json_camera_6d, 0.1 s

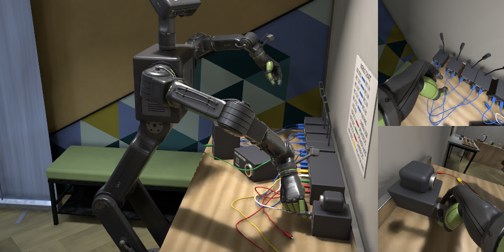R 379 290 1407, 39 91 17, -27 28 -92, 4, tips 17 34 107, 18 61 109, 7 46 62, -11 43 55, -22 42 51. L 392 -194 1963, 19 96 -20, -75 1 -66, 13, tips 15 -27 124, 15 -67 125, 7 -43 74, -10 -40 66, -21 -39 60. Base. Camera 794, 0 -94 -35
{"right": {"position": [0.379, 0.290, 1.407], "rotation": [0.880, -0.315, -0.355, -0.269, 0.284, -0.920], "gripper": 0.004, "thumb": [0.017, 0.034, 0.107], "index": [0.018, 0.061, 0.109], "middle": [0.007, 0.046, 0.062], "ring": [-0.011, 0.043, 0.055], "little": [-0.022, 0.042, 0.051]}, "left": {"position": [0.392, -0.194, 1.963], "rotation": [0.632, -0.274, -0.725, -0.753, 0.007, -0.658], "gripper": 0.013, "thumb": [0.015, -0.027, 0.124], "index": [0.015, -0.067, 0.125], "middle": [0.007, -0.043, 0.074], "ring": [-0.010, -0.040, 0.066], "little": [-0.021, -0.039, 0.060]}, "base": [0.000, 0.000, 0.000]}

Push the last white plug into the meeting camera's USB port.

{"right": {"position": [0.382, 0.287, 1.407], "rotation": [0.867, -0.311, -0.388, -0.307, 0.279, -0.910], "gripper": 0.000, "thumb": [0.022, 0.062, 0.085], "index": [0.026, 0.030, 0.083], "middle": [0.007, 0.045, 0.062], "ring": [-0.010, 0.044, 0.055], "little": [-0.022, 0.042, 0.051]}, "left": {"position": [0.392, -0.194, 1.963], "rotation": [0.632, -0.274, -0.725, -0.753, 0.007, -0.658], "gripper": 0.013, "thumb": [0.015, -0.026, 0.124], "index": [0.014, -0.067, 0.125], "middle": [0.006, -0.044, 0.074], "ring": [-0.010, -0.040, 0.066], "little": [-0.021, -0.039, 0.060]}, "base": [0.000, 0.000, 0.000]}
